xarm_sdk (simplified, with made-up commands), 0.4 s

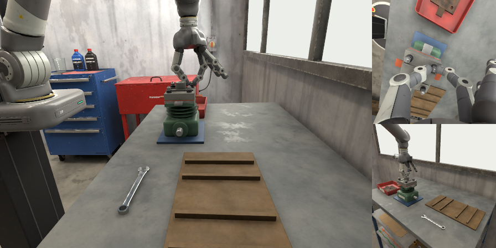R 598 89 190, 0 0 -100, 96 29 0, 9, tips 0 -18 176, 30 122 159, 0 14 178, -30 121 160. Camera 608 -696 308, -4 94 -35, 100 3 -5
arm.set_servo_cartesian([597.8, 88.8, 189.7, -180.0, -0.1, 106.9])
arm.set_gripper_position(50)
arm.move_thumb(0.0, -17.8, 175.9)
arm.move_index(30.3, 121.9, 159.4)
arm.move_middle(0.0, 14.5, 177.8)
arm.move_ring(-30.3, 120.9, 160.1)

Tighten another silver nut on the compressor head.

arm.set_servo_cartesian([597.8, 88.5, 189.7, -180.0, -0.1, 80.7])
arm.set_gripper_position(0)
arm.move_thumb(0.0, -8.5, 172.5)
arm.move_index(30.3, 117.4, 163.5)
arm.move_middle(0.0, 0.5, 172.9)
arm.move_ring(-30.3, 112.4, 166.9)
